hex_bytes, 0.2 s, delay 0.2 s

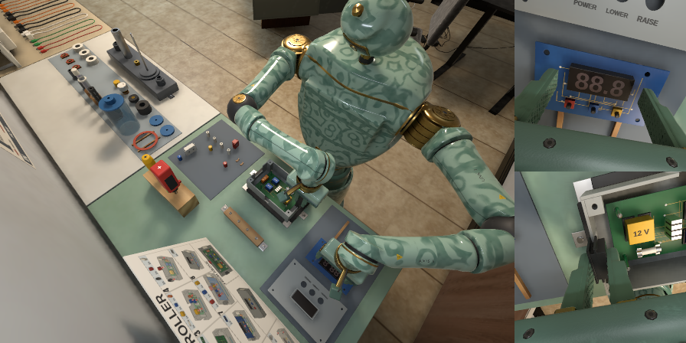R 140 674 291, 1 100 0, -72 0 69, 15. L 219 711 101, 0 100 -1, -71 1 70, 86. Base. Camera 1616, 0 86 51, 100 0 0

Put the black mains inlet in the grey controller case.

80980283F800800800FFF800800800800800800380800800800
